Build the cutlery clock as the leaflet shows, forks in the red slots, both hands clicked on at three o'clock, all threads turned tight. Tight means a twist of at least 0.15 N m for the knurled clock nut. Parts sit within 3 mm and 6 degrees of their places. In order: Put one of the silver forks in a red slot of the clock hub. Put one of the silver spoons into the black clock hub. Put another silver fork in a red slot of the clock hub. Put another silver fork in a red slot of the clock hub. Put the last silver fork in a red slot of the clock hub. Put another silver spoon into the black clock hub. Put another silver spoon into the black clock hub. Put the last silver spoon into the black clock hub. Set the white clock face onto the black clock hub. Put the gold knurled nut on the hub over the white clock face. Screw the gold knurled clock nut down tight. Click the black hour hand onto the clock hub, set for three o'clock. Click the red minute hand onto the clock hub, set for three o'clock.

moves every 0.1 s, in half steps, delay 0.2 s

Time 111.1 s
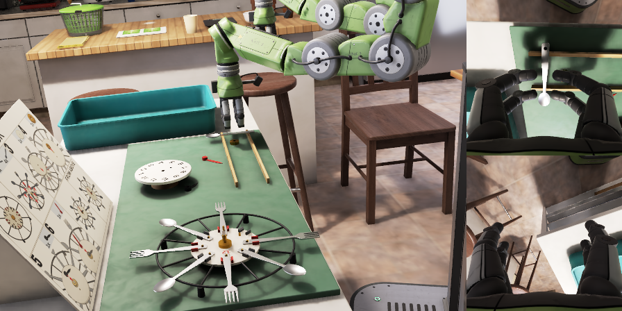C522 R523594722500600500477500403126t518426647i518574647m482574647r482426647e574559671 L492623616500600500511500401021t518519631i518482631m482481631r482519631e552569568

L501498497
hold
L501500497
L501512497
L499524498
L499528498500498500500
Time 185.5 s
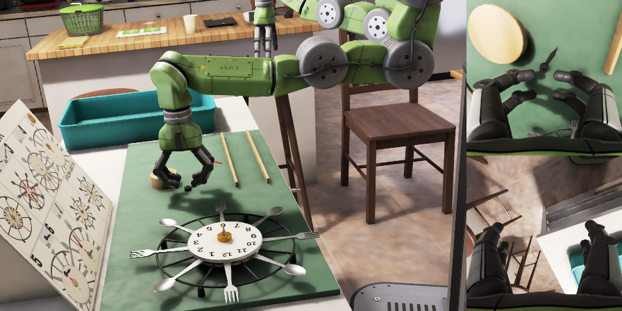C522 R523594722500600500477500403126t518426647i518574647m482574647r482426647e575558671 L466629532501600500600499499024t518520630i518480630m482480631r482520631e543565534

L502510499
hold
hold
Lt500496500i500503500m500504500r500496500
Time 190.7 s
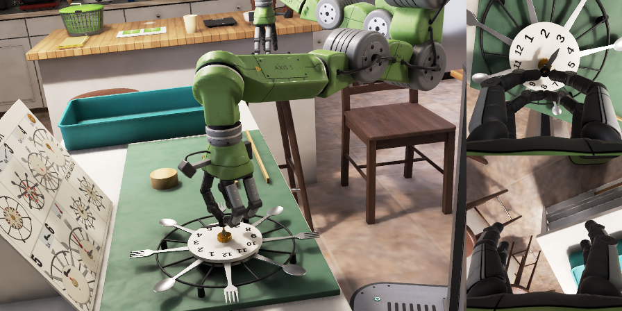C522 R523594722500600500477500403126t518426647i518574647m482574647r482426647e575558671 L493616468500600500444500583010t518513631i518487631m482494630r482506630e556557511

hold
L501500502
L501500502501498502500
L501502502
L502502499
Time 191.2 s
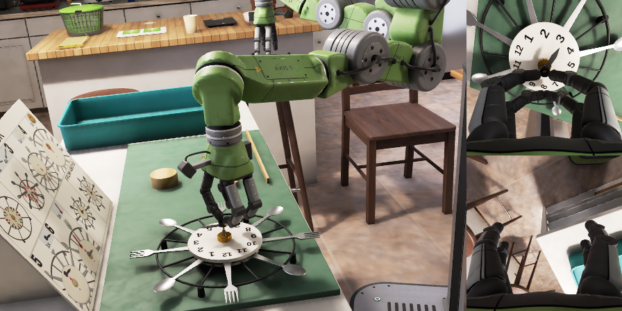C522 R523594722500600500477500403126t518426647i518574647m482574647r482426647e574558671 L492616468500600500444500583010t518513631i518487631m482494630r482506630e556557511

L502504499
L502502499
L503504501
L503508501
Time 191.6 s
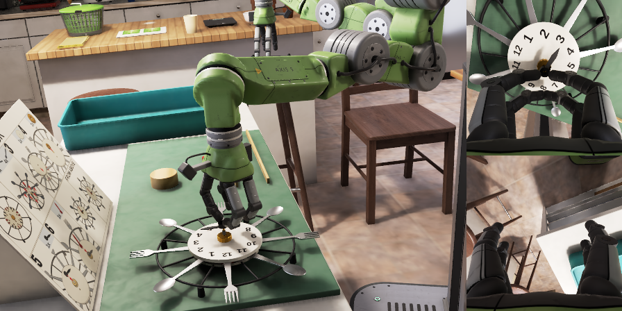C522 R523594722500600500477500403126t518426647i518574647m482574647r482426647e574558671 L492617468500600501443499582010t518513631i518487631m482494630r482506630e556558511

L503510501
L502510499t500492494i500511495
L502510499
L503510501
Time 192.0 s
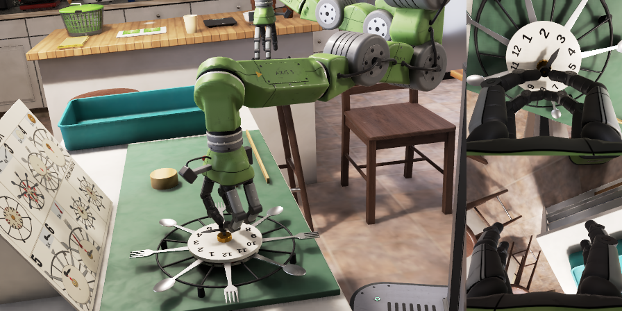C522 R523594722500600500477500403126t518426647i518574647m482574647r482426647e574558671 L492619468500600500443499582010t518513631i518487631m482494630r482506630e556558511

hold
hold
Le494536497
Le494536497
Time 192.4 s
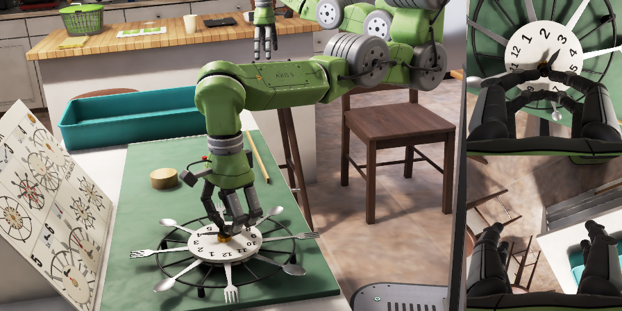C522 R523594722500600500477500403126t518426647i518574647m482574647r482426647e574558671 L492620468500600500443500582010t518513630i518487631m482494630r482506630e556559511

Le494536497
Le494536497
hold
hold
L502500499500498500500
L501500502500494500500
L501500502500492500500
L501500502500492500500
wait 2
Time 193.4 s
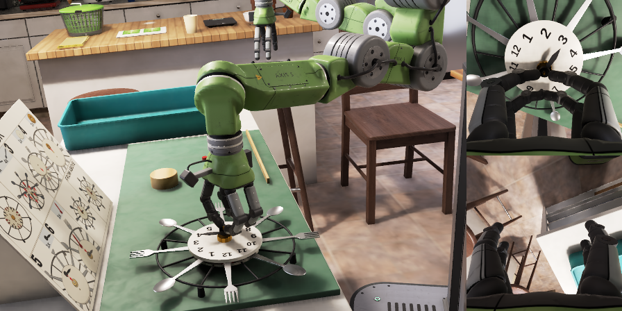C522 R523594722500600500477500403126t518426647i518574647m482574647r482426647e574558671 L492620468500600500440500580010t518513630i518487631m482494630r482506630e556559511

L502504499
L502508499
L503508501
Le495526498
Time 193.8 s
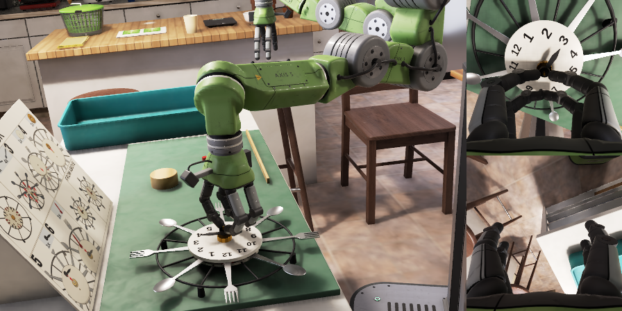C522 R523594722500600500477500403126t518426647i518574647m482574647r482426647e574558671 L492621468500600500439500579010t518513630i518487631m482494630r482506630e556559511

L503506501502500499500
Le494522497
Le494520497
hold
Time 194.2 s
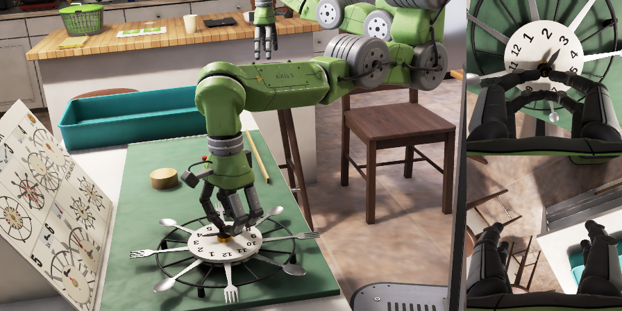C522 R523594722500600500477500403126t518426647i518574647m482574647r482426647e574558671 L492621468499600500439500579010t518513630i518487631m482494630r482506630e556560511

hold
L502510499i499512494m500511494r500489494
L502514499t501491495i499513493m500511493r500489493
Li499513494
Li499513494r500488493
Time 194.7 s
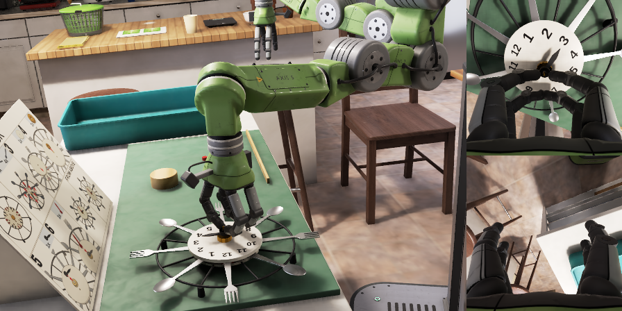C522 R523594722500600500477500403126t518426647i518574647m482574647r482426647e574558671 L492621468499600500439500579010t518513630i518487630m482494630r482506630e556561511

hold
hold
L502512499501504497500
L502510499502508499500
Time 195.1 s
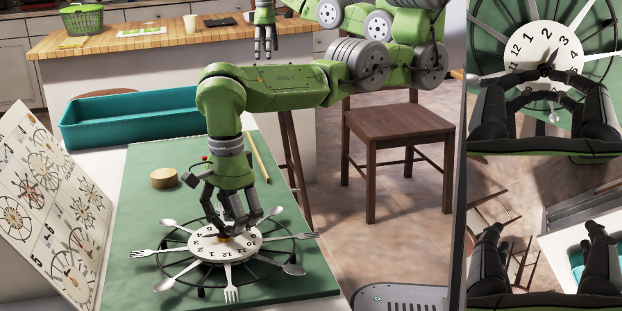C522 R523594722500600500477500403126t518426647i518574647m482574647r482426647e574558671 L492621468499600500439500579010t519513630i518486630m482494630r482506630e556562511

L502510499502510499500
L502510499504510498500
hold
hold
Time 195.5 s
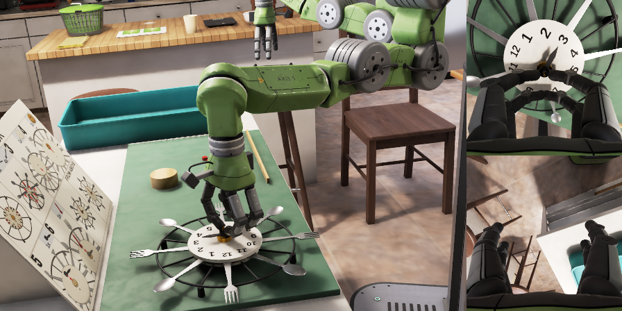C522 R523594722500600500477500403126t518426647i518574647m482574647r482426647e574558671 L492621468499600500443500582010t519513630i518486630m482494630r482506630e556562511

L502504499
L502498499
L500496500
L500496500
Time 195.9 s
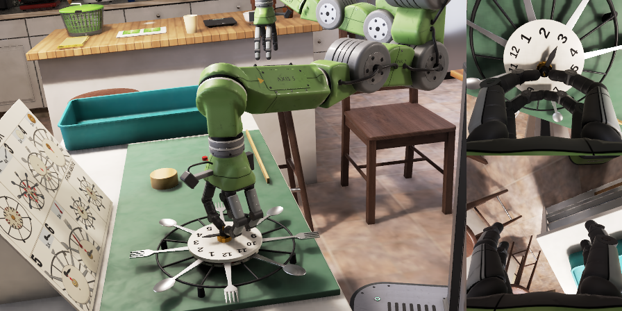C522 R523594722500600500477500403126t518426647i518574647m482574647r482426647e574558671 L493621468499600500444499583010t519513630i518486630m482494630r482506630e556561511

hold
L502496499
hold
hold
Lt500496498i500507497m500506497r500494497
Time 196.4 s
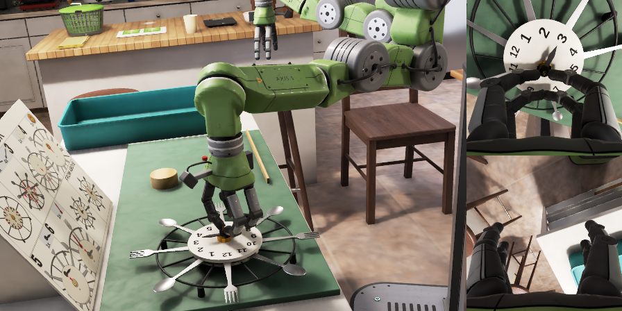C522 R523594722500600500477500403126t518426647i518574647m482574647r482426647e574558671 L493621468500600501444499583010t519512631i518487631m482494630r482506630e556561511

L500496500498498501500t500500499i500501500m500501500r500499500
Lt500501500i500499500m500499500r500501500
Lt500502500i500498500m500498500r500502500e495506498
Lt500503500i500497499m500498499r500502499
Lt500505500i500494500m500492500r500508500
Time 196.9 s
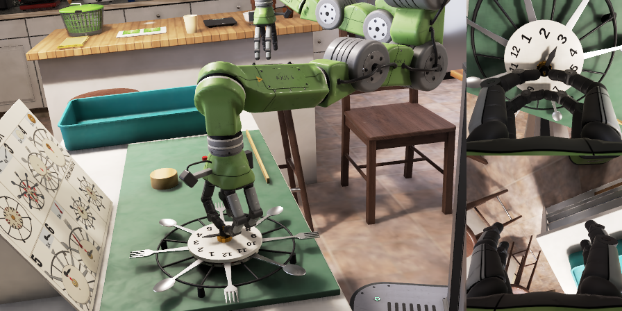C522 R523594722500600500477500403126t518426647i518574647m482574647r482426647e574558671 L492620468500600500444500583011t519513631i518486631m482493631r482507631e556561511

Lt499507500i500492500m500488500r500512500
Lt499505500i500495500
Li500499500
Lr500503500
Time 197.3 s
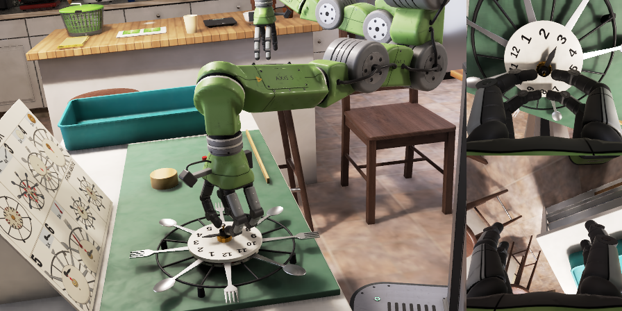C522 R523594722500600500477500403126t518426647i518574647m482574647r482426647e574558671 L492620468500600500444500583023t519519631i518480631m482484630r482515630e556561511

L503492501t500499500i500502500m500500501r500501500
L503480501t500498500m500501500
L501472506500508500500r500499500
L498474522500524500500
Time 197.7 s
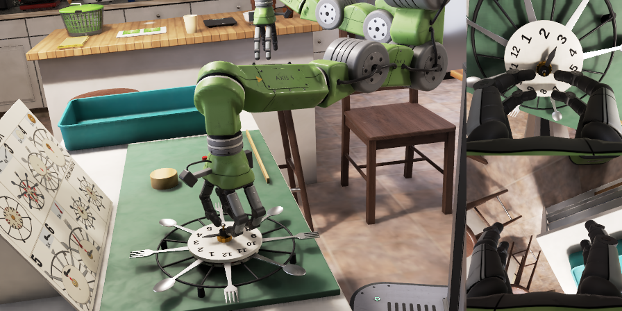C522 R523594722500600500477500403126t518426647i518574647m482574647r482426647e574558671 L492619468500600500444500583024t518520631i518480631m482481631r482520631e556561511

L492480545500546500500
L487486570500572500500
L486492589499590498500
L484498599501602497500
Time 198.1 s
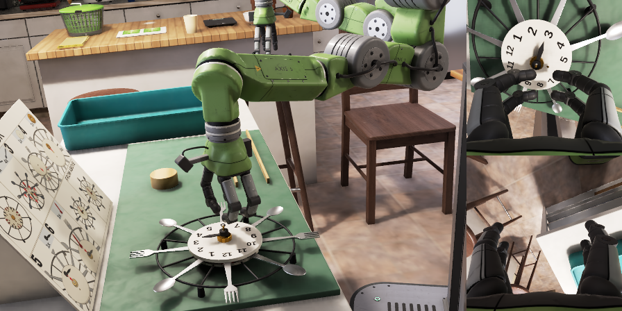C522 R523594722500600500477500403126t518426647i518574647m482574647r482426647e574558671 L491615474500600500464500593022t518519631i518481631m482481631r482519630e557560515

L481498605502606499500
L480498603502608499500
L482500602500608500500
L482502604502608499500
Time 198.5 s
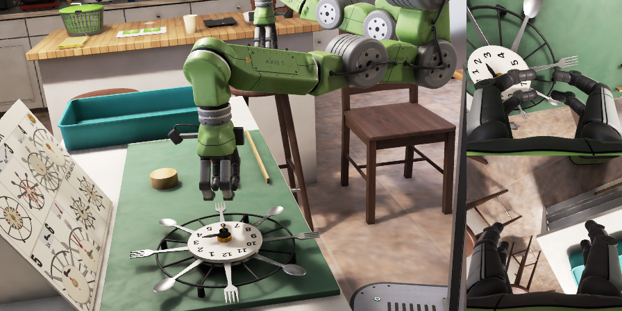C522 R523594722500600500477500403126t518426647i518574647m482574647r482426647e574558671 L487614495500600499535500594022t518519631i518481631m482481631r482519630e558563524

L482500604502608499500
L482500602502608499500
L480500603502608499500
L480500603502608499500
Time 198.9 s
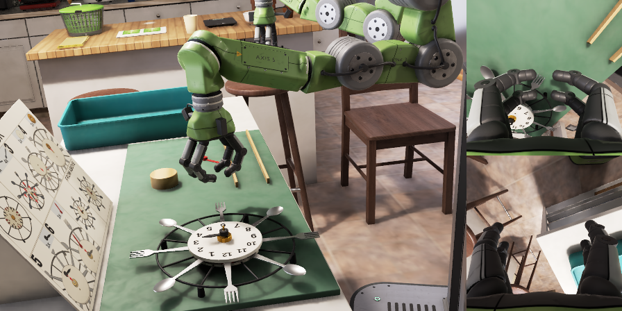C522 R523594722500600500477500403126t518426647i518574647m482574647r482426647e575558671 L483614516500600499590500543022t518519631i518481631m482481631r482519630e557565531

L482498602502608499500
L482498602502608499500
L480498603503608501500
L482500602501608502500
